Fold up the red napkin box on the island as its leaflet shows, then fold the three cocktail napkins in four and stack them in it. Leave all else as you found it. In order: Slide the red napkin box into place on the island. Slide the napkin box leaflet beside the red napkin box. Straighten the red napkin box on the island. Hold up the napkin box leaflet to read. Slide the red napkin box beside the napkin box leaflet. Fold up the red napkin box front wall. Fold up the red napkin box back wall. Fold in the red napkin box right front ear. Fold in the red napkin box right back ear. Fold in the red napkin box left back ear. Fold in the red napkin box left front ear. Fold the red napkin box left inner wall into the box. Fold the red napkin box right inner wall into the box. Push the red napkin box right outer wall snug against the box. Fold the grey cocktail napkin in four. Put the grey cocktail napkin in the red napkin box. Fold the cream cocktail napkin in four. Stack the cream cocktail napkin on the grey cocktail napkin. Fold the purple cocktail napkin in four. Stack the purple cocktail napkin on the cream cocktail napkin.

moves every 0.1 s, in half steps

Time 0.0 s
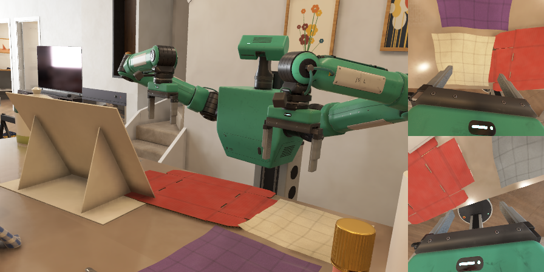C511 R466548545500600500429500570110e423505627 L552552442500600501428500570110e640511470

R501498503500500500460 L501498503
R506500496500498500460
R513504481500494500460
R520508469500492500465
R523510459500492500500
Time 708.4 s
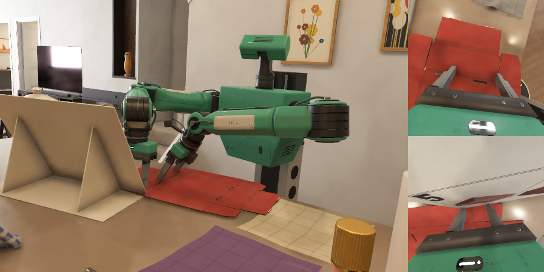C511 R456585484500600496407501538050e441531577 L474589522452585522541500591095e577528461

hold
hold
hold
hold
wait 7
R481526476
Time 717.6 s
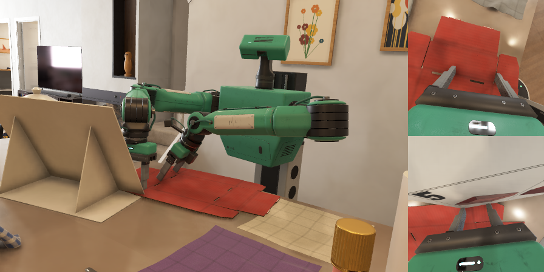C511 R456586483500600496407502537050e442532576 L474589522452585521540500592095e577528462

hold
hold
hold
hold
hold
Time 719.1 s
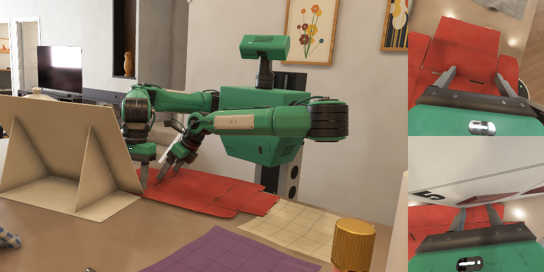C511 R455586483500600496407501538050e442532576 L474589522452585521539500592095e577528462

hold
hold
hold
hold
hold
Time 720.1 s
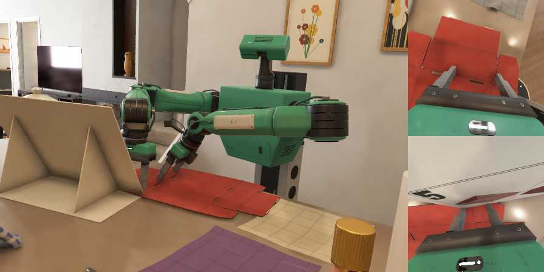C511 R455586483500600496407501538050e442532576 L474589522452585521540500592095e577528461

hold
hold
hold
hold
hold
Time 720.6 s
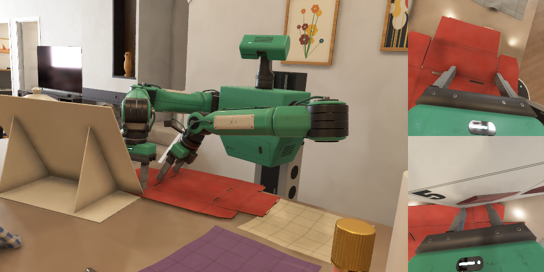C511 R455586483500600496407501538050e442532576 L474589522452585521540500592095e577528461

hold
hold
hold
hold
hold
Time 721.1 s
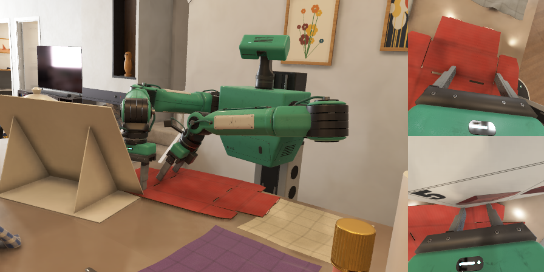C511 R455586483500600496407501538050e442532576 L474589522452585521539500592095e577528461

hold
hold
hold
hold
hold
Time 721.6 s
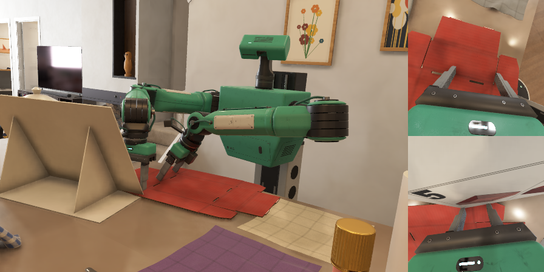C511 R455586483500600496407501538050e442532576 L474589522451585521539500592095e577528461

hold
hold
hold
hold
hold
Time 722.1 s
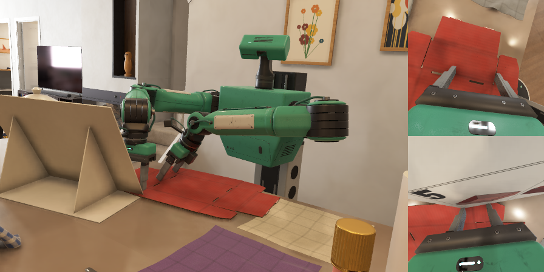C511 R455586483500600496407501538050e442532576 L474589522451585521539500592095e577528461

hold
hold
hold
hold
hold
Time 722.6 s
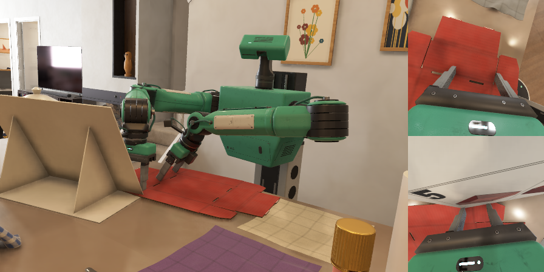C511 R455586483500600496407501538050e442532576 L474589522451585521539500592095e577528461

hold
hold
hold
hold
hold
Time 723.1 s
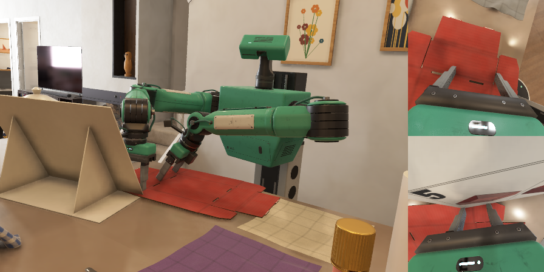C511 R455586483500600496407501538050e442532576 L474589522451585521539500592094e577528461

hold
hold
hold
hold
hold
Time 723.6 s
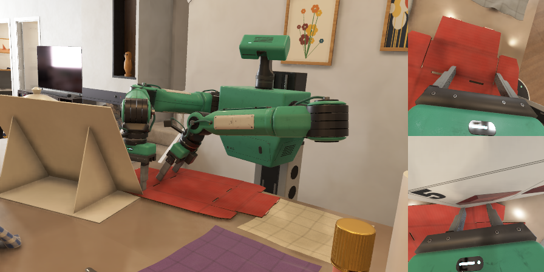C511 R455586483500600496407501538050e442532576 L474589522451585521539500592094e577528461

hold
hold
hold
hold
hold
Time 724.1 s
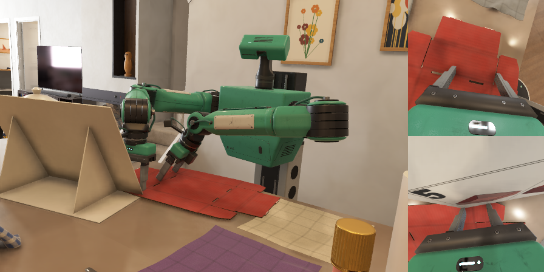C511 R455586483500600496407501538050e442532576 L474589522451585521539500592094e577528461

hold
hold
hold
hold
hold
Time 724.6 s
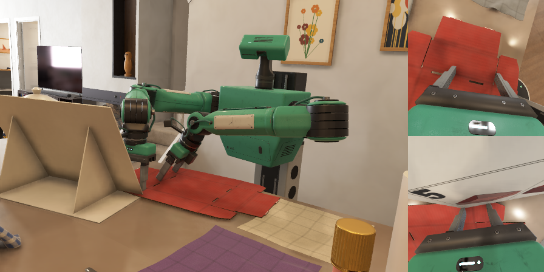C511 R455587483500600496407501538050e442532576 L474589522451585521539500592094e577528461

hold
hold
hold
hold
hold
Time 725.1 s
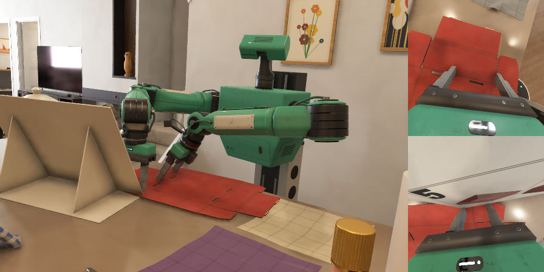C511 R455587483500600496407501538050e442532576 L473589522451585521539500592094e577528461

hold
hold
hold
hold
hold
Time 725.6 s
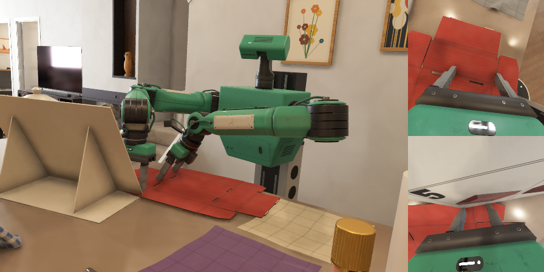C511 R455587483500600496407501538050e442532576 L473589522451585521539500592094e577528461

hold
hold
hold
hold
hold
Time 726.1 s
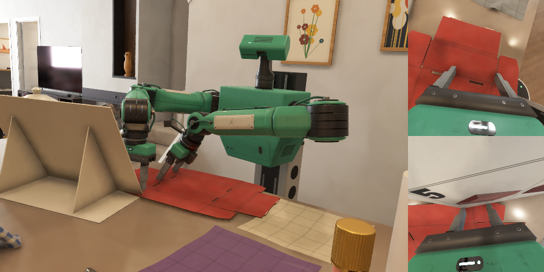C511 R455587483500600496407501538050e442532576 L473589522451585521539500592094e577528461

hold
hold
hold
hold
hold
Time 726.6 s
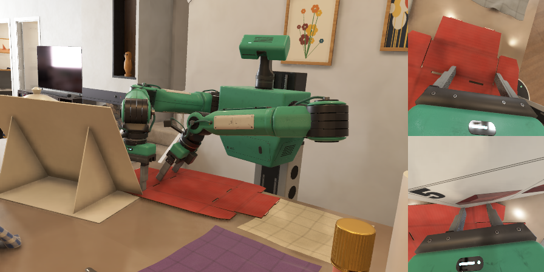C511 R455587483499600496408501538050e442532576 L473589522451585521539500592094e577528461

hold
hold
hold
hold
hold
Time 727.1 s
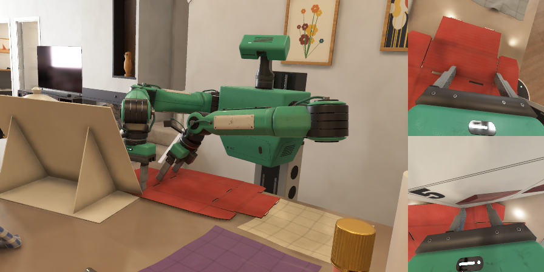C511 R455587483499600496408501538050e442532576 L473589522451585521539500592094e577528461

hold
hold
hold
hold
hold
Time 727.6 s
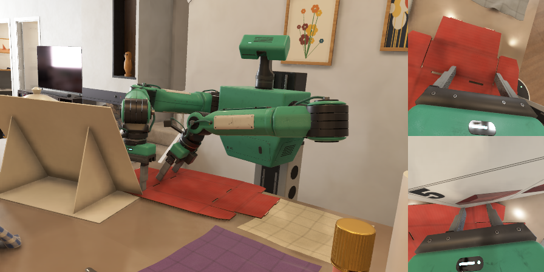C511 R455587483500600496408501538050e442532576 L473589522451585521539500592094e577528461

hold
hold
hold
hold
hold
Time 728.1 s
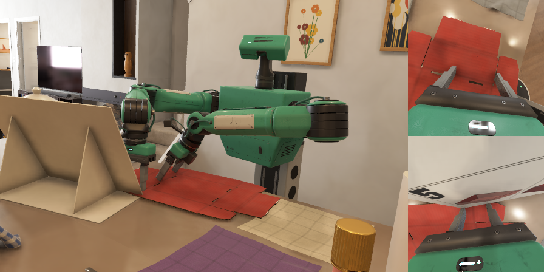C511 R455587483500600496408501538050e442532576 L473589522451585521539500592094e577528461

hold
hold
hold
hold
hold
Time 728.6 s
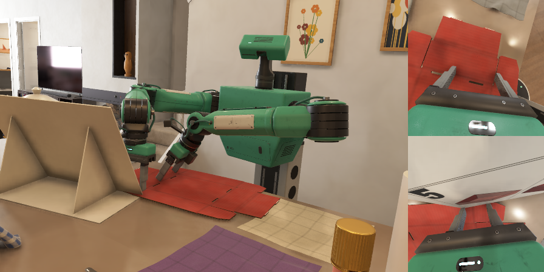C511 R455587483500600496408501538050e442532576 L473589522451585521539500592094e577528461

hold
hold
hold
hold
hold
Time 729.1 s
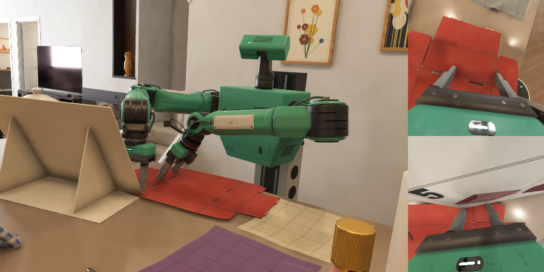C511 R455587483500600496408501538050e442532576 L473589522451585521539500592094e577528461

hold
hold
hold
hold
hold
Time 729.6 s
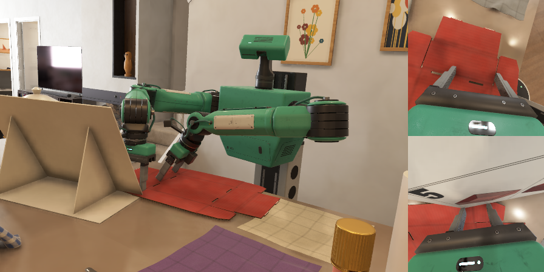C511 R455587483500600496408501538050e442532576 L473589522451585521539500592094e577528461

hold
hold
hold
hold
hold
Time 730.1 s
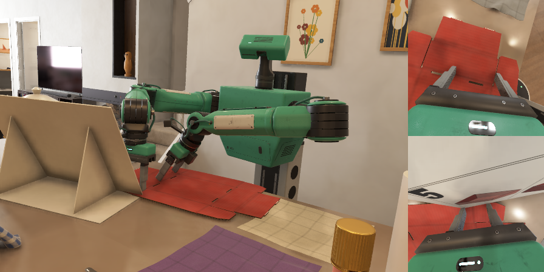C511 R455587483499600496408501538050e442532576 L473589522451585521539500592094e577528461

hold
hold
hold
hold
hold
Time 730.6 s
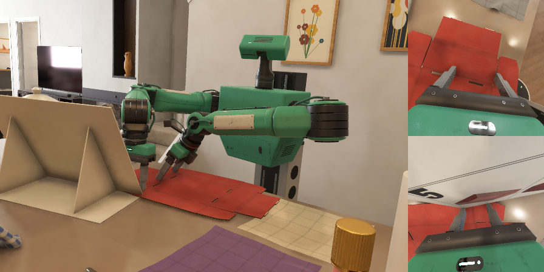C511 R455587483499600496408501538050e442532576 L473589522451585521539500592094e577528461

hold
hold
hold
hold
hold
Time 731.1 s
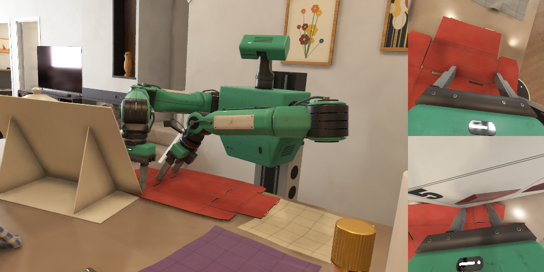C511 R455587483500600496408501538050e442532576 L473589522451585521539500592094e577528461

hold
hold
hold
hold
hold
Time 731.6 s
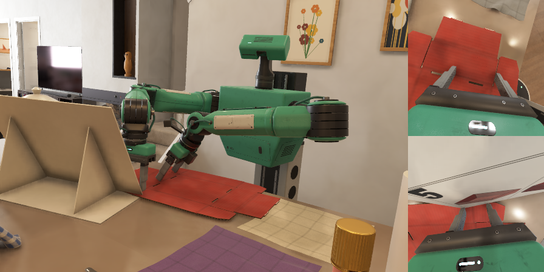C511 R455587483499600496408501538050e442532576 L473589522451585521539500592094e577528461

hold
hold
hold
hold
hold
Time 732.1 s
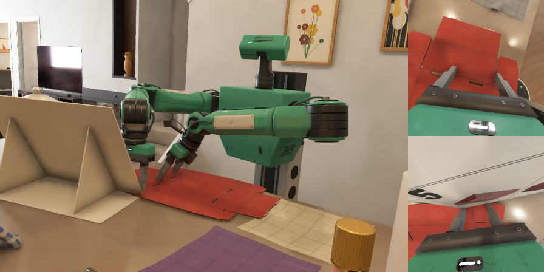C511 R455587483500600496408501538050e442532576 L473589522451585521539500592094e577528461

hold
hold
hold
hold
hold
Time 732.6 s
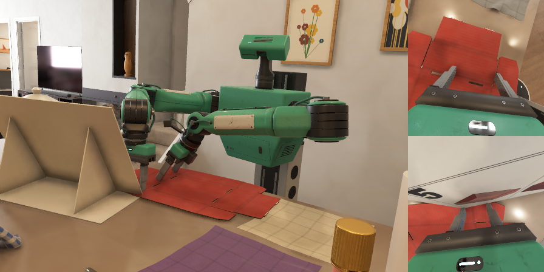C511 R455587483499600496408501538050e442532576 L473589522451585521539500592094e577528461

hold
hold
hold
hold
hold
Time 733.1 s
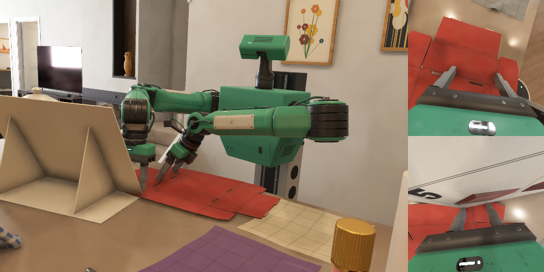C511 R455587483499600496408501538050e442532576 L473589522451585521539500592094e577528461

hold
hold
hold
hold
hold
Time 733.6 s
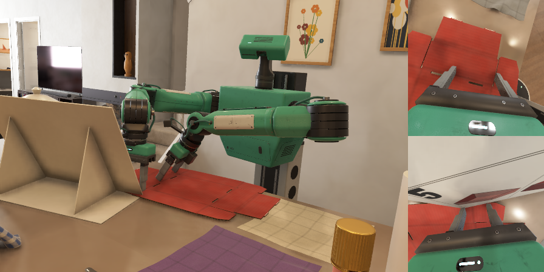C511 R455587483499600496408501538050e442532576 L473589522451585521539500592094e577528461

hold
hold
hold
hold
hold
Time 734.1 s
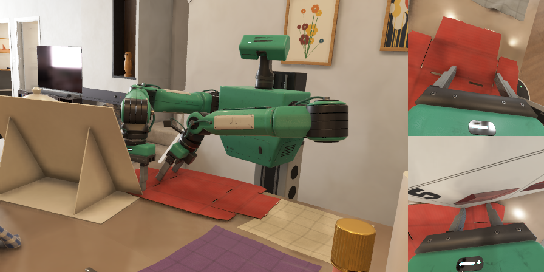C511 R455587483499600496408501538050e442532576 L473589522451585521539500592094e577528461

hold
hold
hold
hold
hold
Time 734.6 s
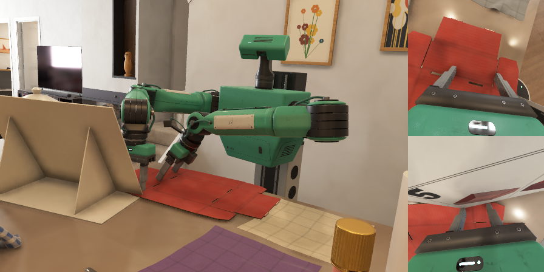C511 R455587483499600496408501538050e442532576 L473589522451585520539500592094e577528461

hold
L506552519
hold
hold
R486518480
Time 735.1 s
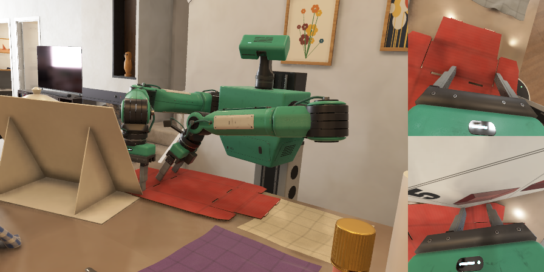C511 R455587483499600496408501538050e442532576 L473589522451585521539500592094e577528461

R484516479
R484516479
R484516479
R485516478
R485514478
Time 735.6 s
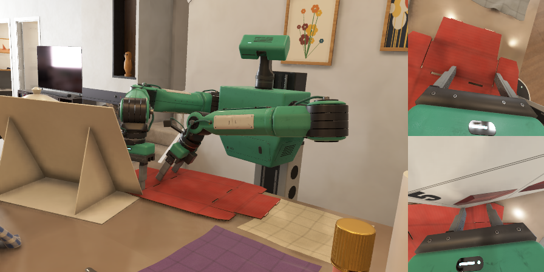C511 R454586482500600496407501538049e442532576 L473589522451585520539500592094e577528462

R485514478
hold
hold
R486520480
hold
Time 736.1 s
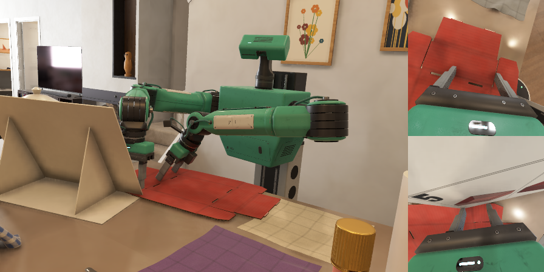C511 R454585482500600496407501538050e443531575 L473589522451585520539500592093e577528461

hold
hold
hold
hold
hold
hold
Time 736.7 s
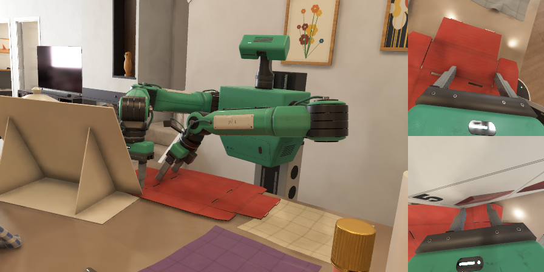C511 R454585482500600496407501538050e443531575 L473589522451585520539500592093e577528462

hold
hold
hold
hold
hold
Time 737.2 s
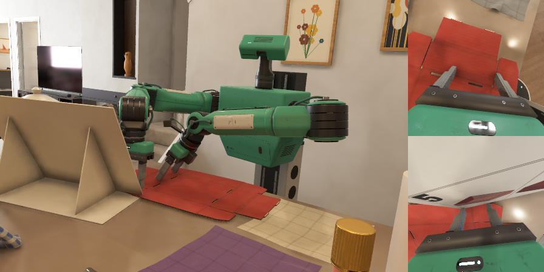C511 R454585482500600496407501538050e443531575 L473589522451585520539500592093e577528461

hold
hold
hold
hold
hold
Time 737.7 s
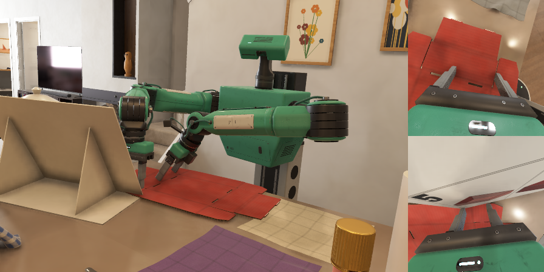C511 R454585482500600496407501538049e443531575 L473589522451585520539500592093e577528461

R488522481
hold
hold
hold
hold
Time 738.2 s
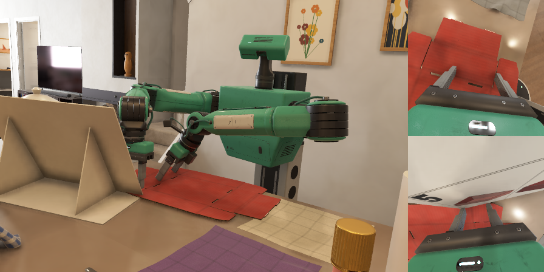C511 R454585482500600496407501538049e443531575 L473589522451585520539500592093e577528462

hold
hold
hold
hold
hold
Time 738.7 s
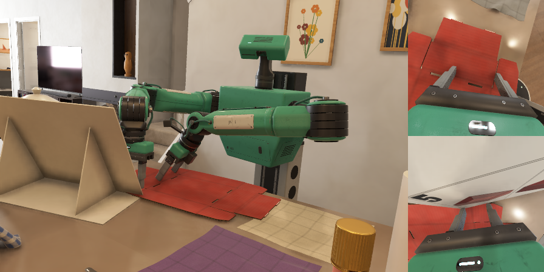C511 R454585482500600496407501538049e443531575 L473589522451585520539500592093e577528462

hold
hold
hold
hold
hold
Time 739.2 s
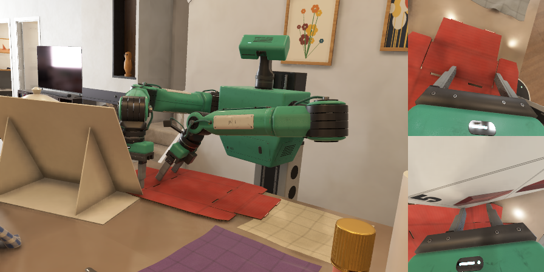C511 R454585482500600496407501538049e443531575 L473589522451585520539500592093e577528461

R488524481
hold
hold
hold
hold
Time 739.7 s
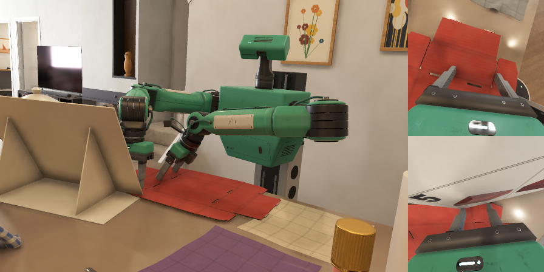C511 R454585482500600496407501538049e443531575 L473589522451585521539500592095e577528462

hold
R488522481
hold
hold
R488524479
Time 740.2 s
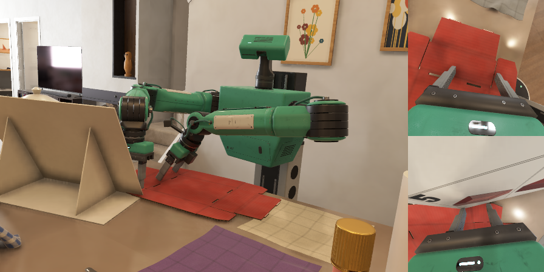C511 R454585481500600496408501538049e443531575 L473589522452585521540500592095e577528462

hold
hold
hold
hold
hold
hold
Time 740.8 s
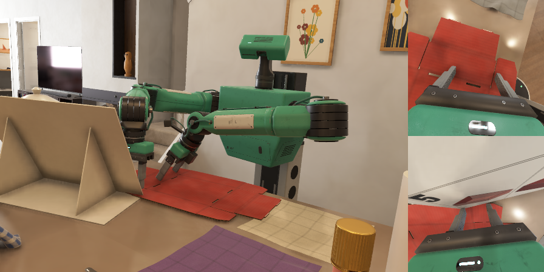C511 R454585481500600496407501538049e443532575 L474589522452585521540500592095e577528462

hold
hold
hold
hold
hold
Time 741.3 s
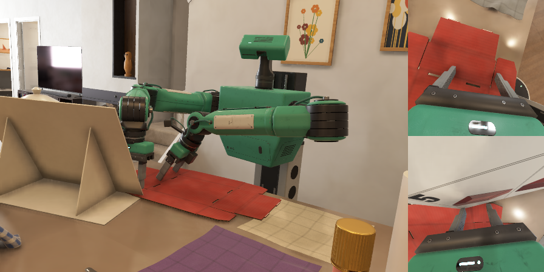C511 R454585481500600496407501538049e443532575 L474589522452585521540500592095e577528462

hold
R486524480
hold
hold
hold
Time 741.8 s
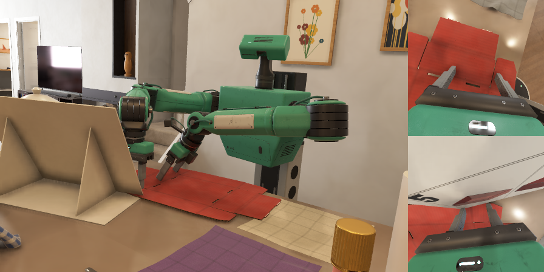C511 R454585481500600496407501538049e443532575 L474589523452585521540500592095e577528462

hold
hold
R487524478
hold
hold
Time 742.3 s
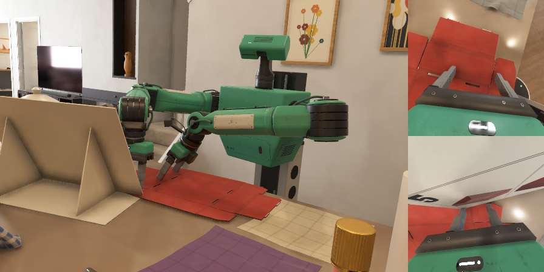C511 R454585481500600496407501538049e443532575 L474589523452585521540500592095e577528462

hold
hold
hold
hold
hold
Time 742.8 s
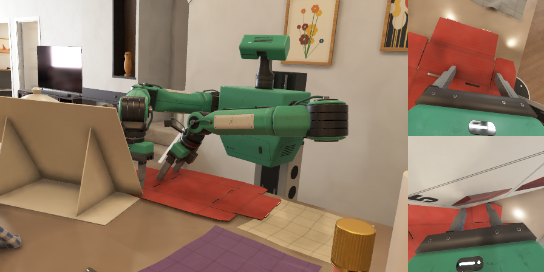C511 R454585481500600496407501538049e443532575 L474589523452585521540500592095e577528462

hold
hold
hold
hold
hold
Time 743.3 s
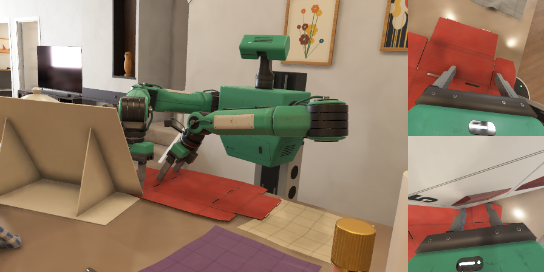C511 R454585481499600496407501538049e443532575 L474589523452585521540500592095e577528462

hold
R486524480
hold
hold
R487524478
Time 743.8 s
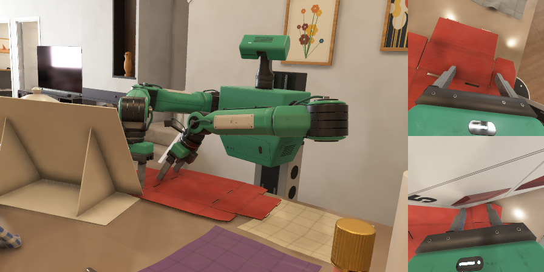C511 R454585481500600495407501538049e443532575 L474589523452585521540500592095e577528462

hold
hold
hold
hold
hold
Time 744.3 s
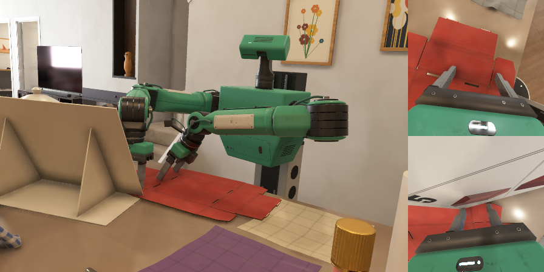C511 R454585481500600496407501538049e443532574 L474589523452585521540500592095e577528462

hold
hold
hold
hold
hold
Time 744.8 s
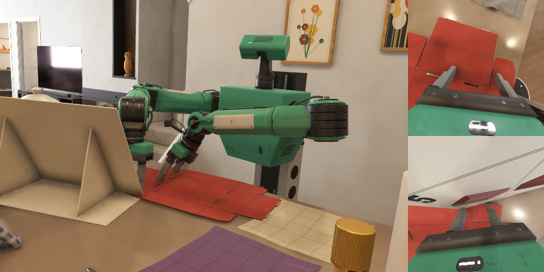C511 R454585481499600496407501538049e443532574 L474589523452585521540500592095e577528462

hold
hold
R486524480
hold
hold
